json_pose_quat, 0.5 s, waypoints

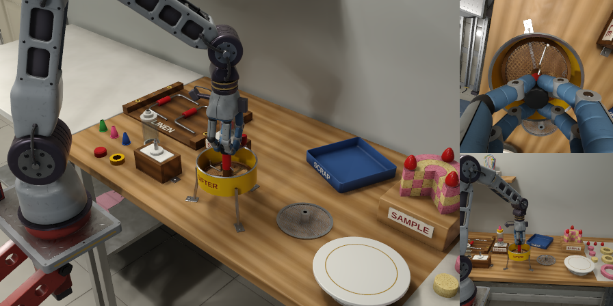R 631 -257 175, 0 0 -100, 93 36 0, 1, tips 19 -8 146, 18 9 146, -18 7 146, -18 -9 146. Camera -123 -1047 853, 59 61 -54, 71 -71 -2
{"arm": {"position": [0.631, -0.257, 0.175], "rotation": [0.002, -0.565, -0.825, -0.002], "gripper": 0.001, "thumb": [0.019, -0.008, 0.146], "index": [0.018, 0.009, 0.146], "middle": [-0.018, 0.007, 0.146], "ring": [-0.018, -0.009, 0.146]}}

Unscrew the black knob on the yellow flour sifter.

{"arm": {"position": [0.631, -0.256, 0.177], "rotation": [0.002, -0.042, -0.999, -0.005], "gripper": 0.000, "thumb": [0.019, -0.009, 0.146], "index": [0.018, 0.007, 0.146], "middle": [-0.018, 0.008, 0.146], "ring": [-0.018, -0.008, 0.146]}}
